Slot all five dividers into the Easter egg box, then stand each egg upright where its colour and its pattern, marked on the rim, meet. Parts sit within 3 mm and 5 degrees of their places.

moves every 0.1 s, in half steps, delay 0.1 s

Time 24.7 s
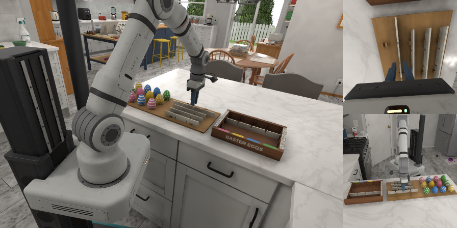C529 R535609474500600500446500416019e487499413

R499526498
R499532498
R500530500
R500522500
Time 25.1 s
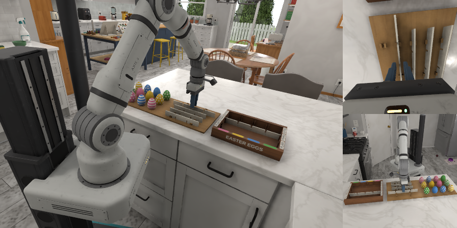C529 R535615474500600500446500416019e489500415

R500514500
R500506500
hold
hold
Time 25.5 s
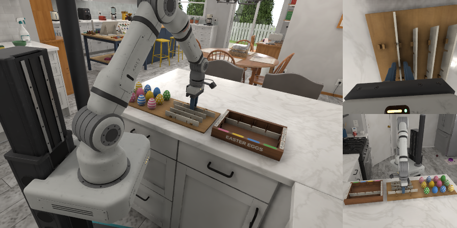C529 R535617474500600500446500416019e489501416

R500500500500500500481
hold
hold
hold
hold
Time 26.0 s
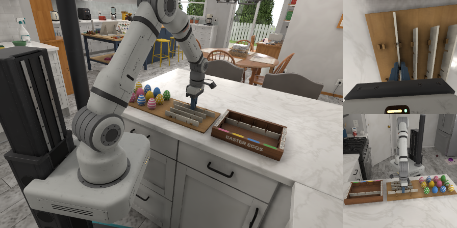C529 R535617474500600500446500416004e489501416

hold
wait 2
R500484500
R500466500
R503446497
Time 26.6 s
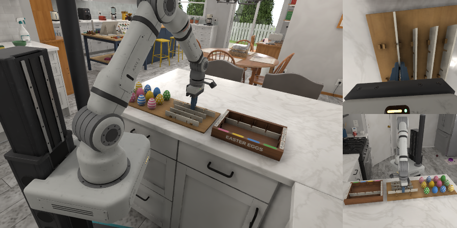C529 R535614474500600500446500416003e488500415

R509438490
R528450469
R550470448
R567488431500502503500
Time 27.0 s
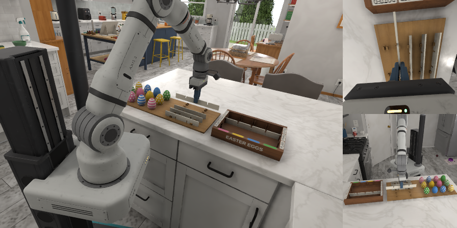C529 R541604469500600501446500416003e488497409

R575496425
R577500420501500502500
R576500419
R577500420501500502500
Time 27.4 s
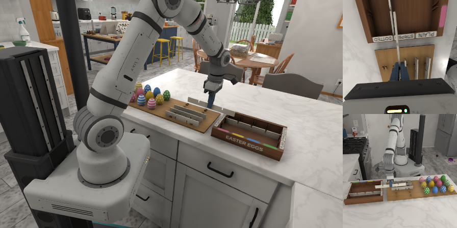C529 R556604453498600502446500416003e494497402

R577500420501500502500
R577502420501500502500
R577500420501500502500
R574500423
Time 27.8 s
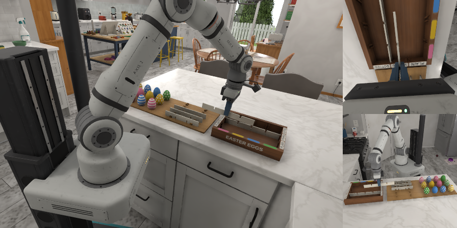C529 R572604436496600503446501416003e503499396

R571500426
R563500435500500500500
R552500447501500502500
R535500463
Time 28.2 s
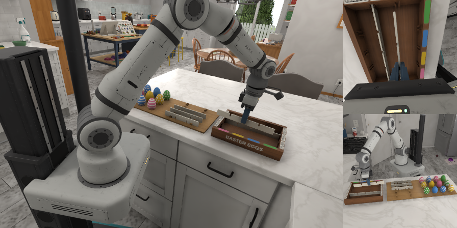C529 R585604423495600504446501416003e510503391

R521500478
R509500490
hold
hold
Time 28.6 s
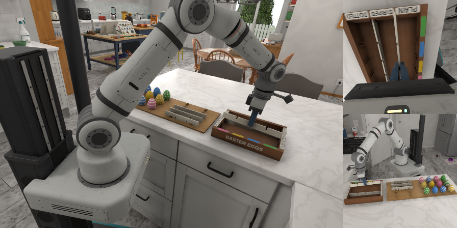C529 R588604420495600504446501416003e512504390

hold
R500498500
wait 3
R500502500
R500508500
R500514500
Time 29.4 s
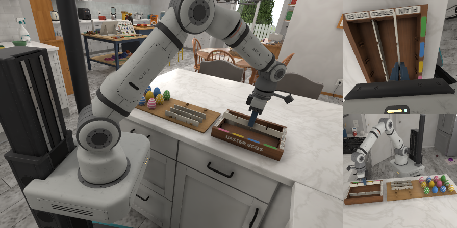C529 R588604420495600504446501416003e512504390

R500518500
R500516500
R502512499499500498500
R502510499496500495500
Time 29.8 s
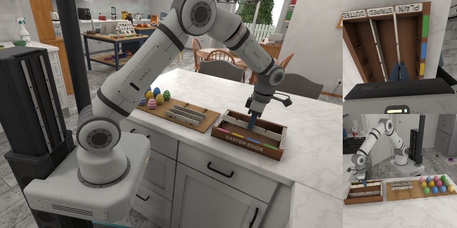C529 R589608420496600503446500416003e513505390

R500512500495498494500
R498520501495498494500
R498526501496500495500
R499528498
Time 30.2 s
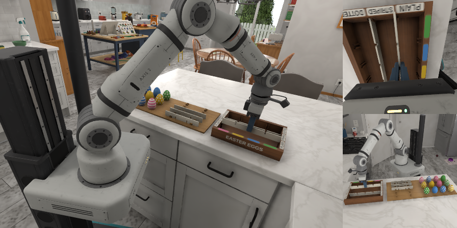C529 R588612420499600500447500416003e513505392

R500526500
R500518500
R500512500
R499506498
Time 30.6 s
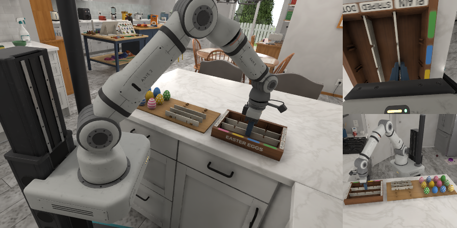C529 R588616420500600500446500416003e515507392

R499506498500500500516
hold
hold
hold
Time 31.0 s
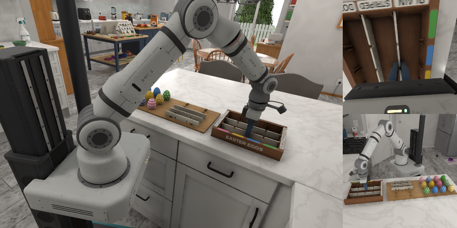C529 R588617420500600500446500416017e515507392

hold
hold
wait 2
R500478500
R498456501
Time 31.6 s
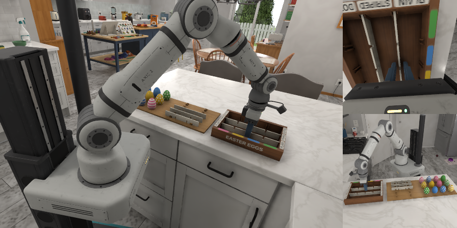C529 R588615420500600500446500416019e515507392

R488442510
R472448523
R446468542
R424490558
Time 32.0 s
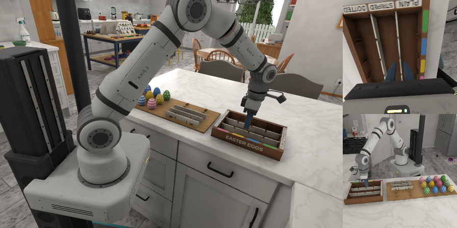C529 R583606424500600500446500416019e508501392

R410502570
R407506572
R407506572
R407506572
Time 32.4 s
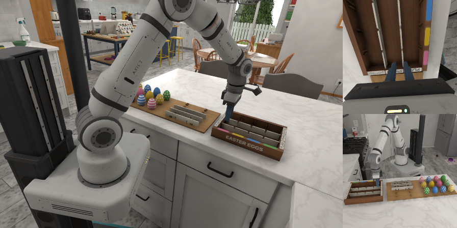C529 R564606439500600500446500416019e498497397

R407506572
R407504572
R408504571
R413504570
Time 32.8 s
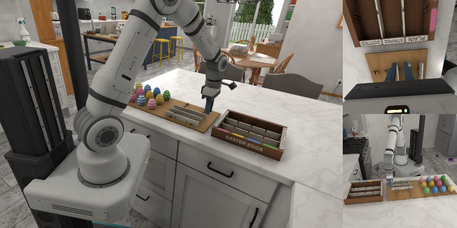C529 R545608453500600500446500416019e489494403

R422506562
R436504551
R454504536
R471502521
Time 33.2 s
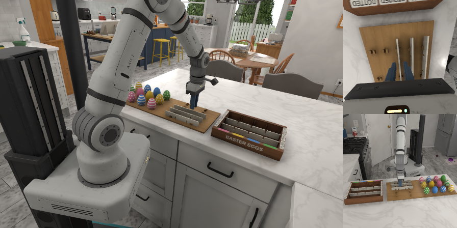C529 R531608464500600500446500416019e484494407

R485502510
R495500504
R500498500502502499500
hold
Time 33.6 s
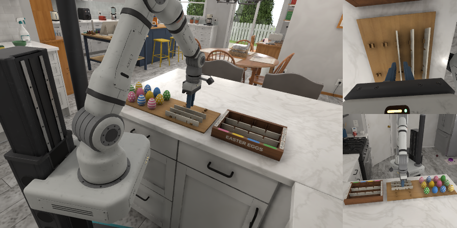C529 R530609465500600500446500416019e483494407

R500500500500500500500
hold
hold
hold
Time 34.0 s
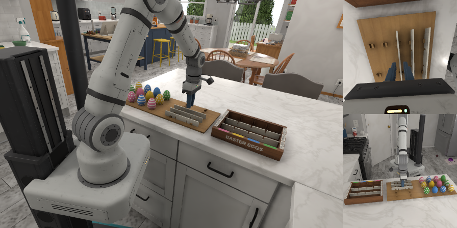C529 R530609465500600500446500416019e483494407

R500514500
R503528500
R503536500
R501530502
R499522498
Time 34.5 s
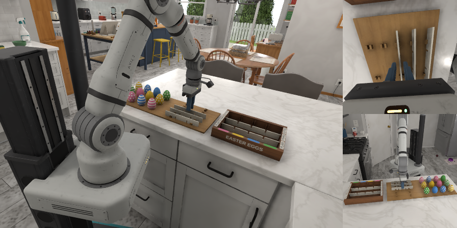C529 R530614466500600500446500416019e485496410

R499516498
R500508500
hold
hold
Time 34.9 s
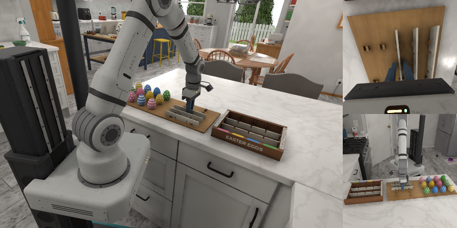C529 R530617466500600500446500416019e486497411

R500498500500500500481
hold
hold
hold
hold
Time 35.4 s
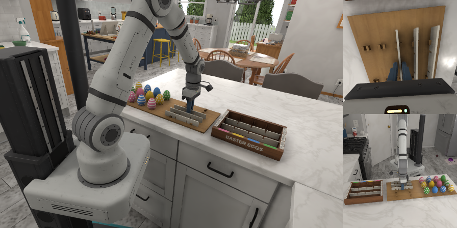C529 R530617466500600500446500416004e486497411

R500500500
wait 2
R500482500
R502464499500498500500
R505444496500496500500
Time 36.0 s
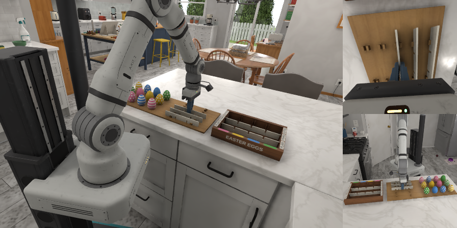C529 R530615466500600500446500416003e485496409

R514440491500492500500
R532452482500482500500
R547474469498472501500
R560490463498464501500
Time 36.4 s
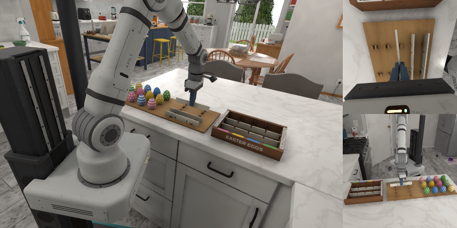C529 R534604463500600500454500411003e484493404

R565496459498462501500
R566498458498460501500
R566500458498460501500
R566502458497460503500
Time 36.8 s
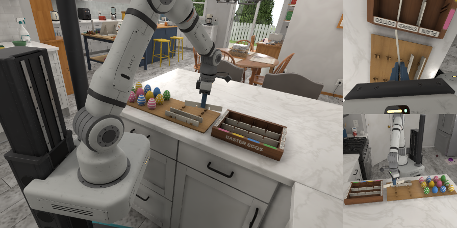C529 R549604453499600499484499401003e490495402

R568500457498460501500
R568498457498460501500
R568498457498460501500
R566500458498460501500
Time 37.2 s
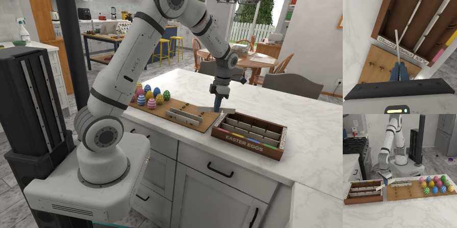C529 R563603445498600498512498401003e498498400

R566500458498460501500
R568500457498458501500
R568500457500458503500
R566500458500460503500
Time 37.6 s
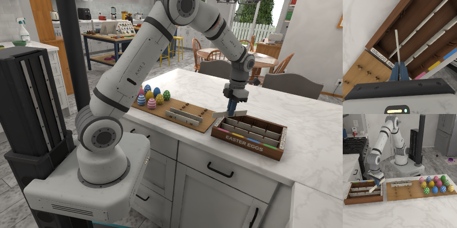C529 R577604436497600496540498409003e506502398

R566498458500460503500
R566498458498460501500
R568500457498460501500
R565500456500460503500
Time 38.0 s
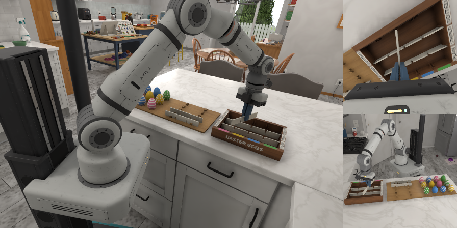C529 R589603428496600495562498421003e514508396

R564500458500462503500
R557500463500466503500
R548500470500472503500
R535500479500480500500
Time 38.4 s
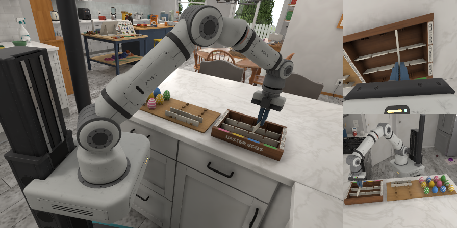C529 R601604420495600494580500440003e522514394

R521500488500488500500
R509498495500494500500
R502498499500498500500
hold
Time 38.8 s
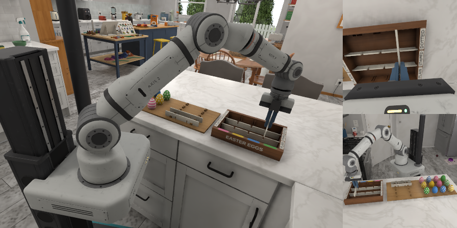C529 R605603418495600494584501446003e524516393

hold
R500500500
hold
hold
hold
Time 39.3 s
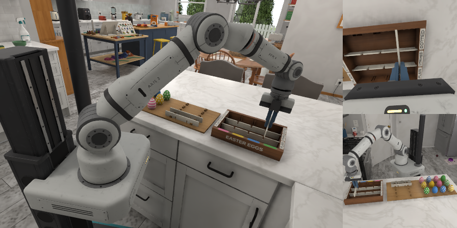C529 R605603418495600494584500446003e524516393

R499504498
R499510498
R500516500
R500520500
R500516503
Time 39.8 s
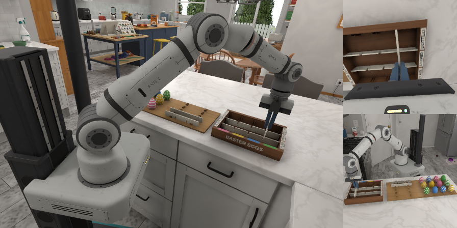C529 R605606418495600494584501446003e525517393

R500510503503500497500
R500508503506500495500
R500512500509500492500
R500520500508500494500
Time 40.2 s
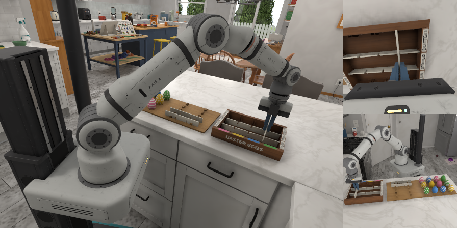C529 R605608418498600496584500446003e524516392

R499526498507500496500
R500528500
R499526498
R500520500
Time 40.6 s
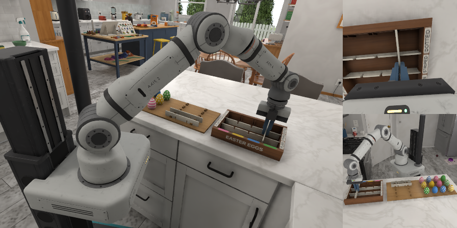C529 R605614418500600501584500446003e525516392

R500514500
R500506500
R500504500499500498516
hold
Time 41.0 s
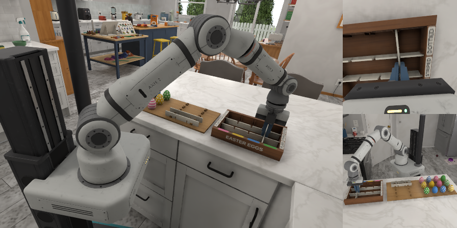C529 R605616418500600500584500446003e525517392

hold
hold
hold
hold
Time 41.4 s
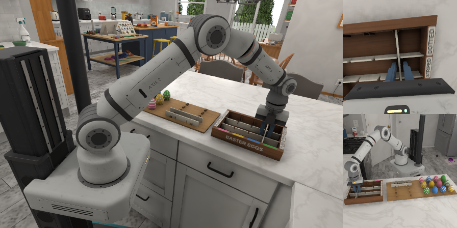C529 R605616418500600500584500446019e525517392

hold
hold
R500478500
R498456501
R488444505500506500500
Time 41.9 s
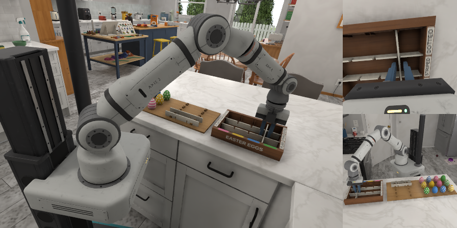C529 R605612418501600500584500446019e524515392

R475452510501512502500
R458470519500522500500
R444486526500530500500
R433498532498536501500
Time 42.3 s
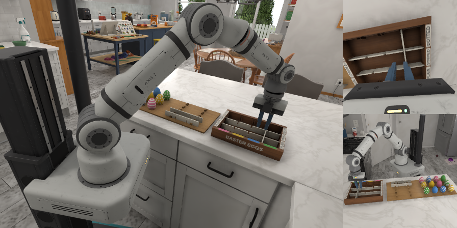C529 R598606421501600500576500435019e517509392

R430502535500540500500
R429504533500540500500
R429502533501540502500
R429502533501540502500
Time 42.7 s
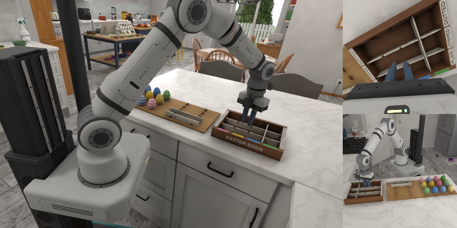C529 R583606428500600500555500416019e508503394

R430502535500540500500
R429502536500538500500
R427502534500538500500
R429504533501540502500
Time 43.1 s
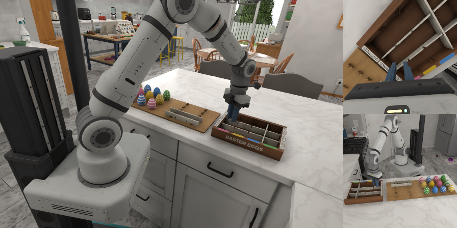C529 R569607436501600500529500404019e500498396

R429502533501540502500
R429504533500540500500
R430502535500540500500
R430502535500540500500
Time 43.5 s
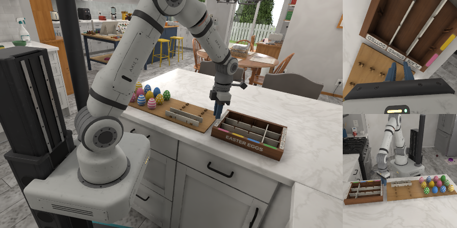C529 R554608442501600500501500400019e492494398

R429502533501540502500
R429504533501538502500
R429504533501538502500
R430504535500540500500
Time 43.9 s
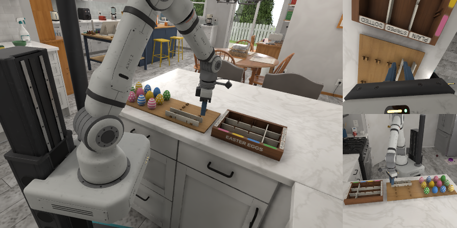C529 R540608449500600500474500403019e485492400

R432502533500538500500
R441502529500534500500
R451502522501528502500
R466502515501520502500
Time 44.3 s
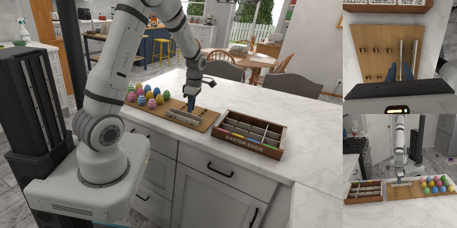C529 R527609455501600500451500413019e480491401

R478500511500512500500
hold
hold
hold
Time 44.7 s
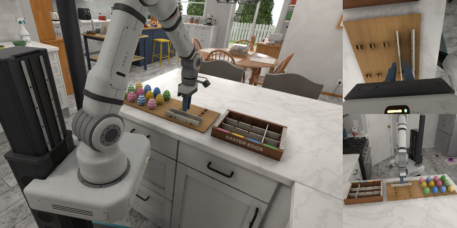C529 R524609457501600500446500416019e479490401

hold
hold
R500514500
R502526499
R500532497
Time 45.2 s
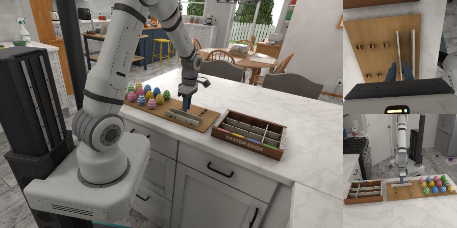C529 R524611457501600500447500415019e480491403

R499530498501502502500
R499522498
R500514500500500500500
R500506500
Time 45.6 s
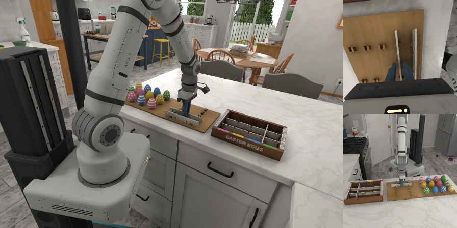C529 R525616456500600500446500416019e482492405

hold
hold
R500500500500500500481
hold
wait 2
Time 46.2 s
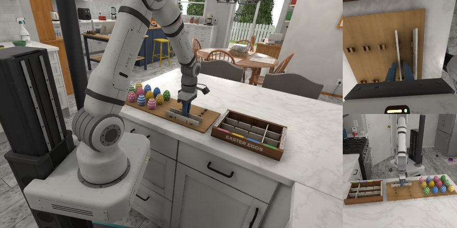C529 R524617456500600500446500416014e482493405

hold
hold
hold
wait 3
R500482500
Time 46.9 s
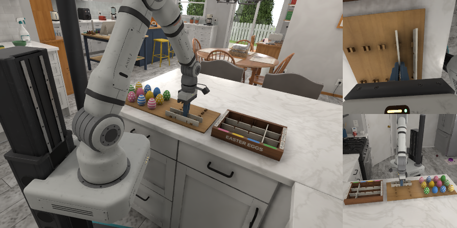C529 R524617456500600500446500416003e482493405

R500462500
R504444499500498500500
R512442495498492501500
R527454488498482501500
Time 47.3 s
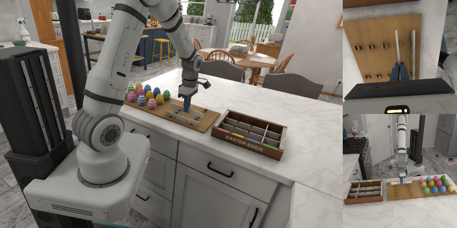C529 R525607456500600500448500415003e479490400

R542472481498474501500
R552488475498466501500
R559498474498462501500
R561502473498460501500
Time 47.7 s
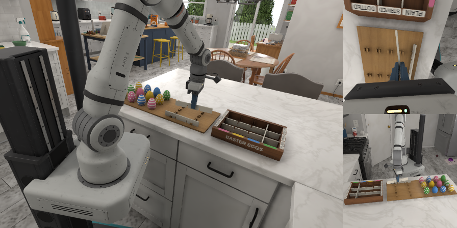C529 R535603452499600499468499405003e482490399

R561500473498460501500
R561500473498458501500
R561500473498458501500
R562500472498460501500
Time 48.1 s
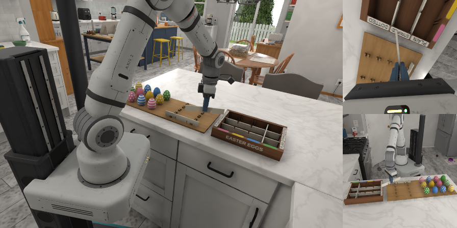C529 R548604446498600498497498400003e489493399

R562500472498460501500
R561500473498460501500
R561500473498460501500
R559500471500460503500
